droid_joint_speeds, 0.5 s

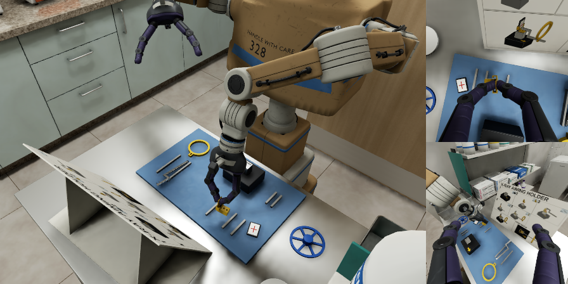R joints 104 51 -58 132 -67 -2 -133, 413 -115 382, 57 66 -49, 72 -69 -10, 126, tips 0 -74 146, 0 74 147. L joints 113 1 -125 89 -59 2 -79, 485 123 92, 34 7 -94, 23 -97 0, 0, tips 0 5 145, 0 -7 146. Torso joints 518. Base. Camera 864 452 768, -53 -49 -69, -68 74 0

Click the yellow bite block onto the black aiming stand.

[0.00, 0.00, 0.00, 0.00, 0.00, 0.00, -0.01, 0.00, 0.000, 0.000, 0.000, 0.000, 0.000, 0.000, 0.11, 0.06, 0.07, 0.13, -0.07, 0.04, 0.05, 1.00, 0.000, 0.000, 0.000, 0.000, 0.000, 0.000, 0.000, 0.000, 0.000, 0.000]
